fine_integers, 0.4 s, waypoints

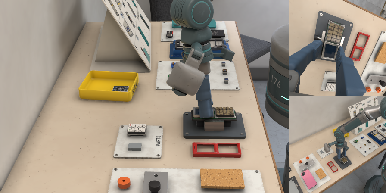R 556 195 54, -7 18 -98, 48 87 12, 43. Camera 1088 1061 652, -35 -81 -48, -91 41 -3
55627,19506,5377,-7442,-29212,-2388,4320

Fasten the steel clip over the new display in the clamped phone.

55835,19145,6057,-7578,-30083,-2055,2720
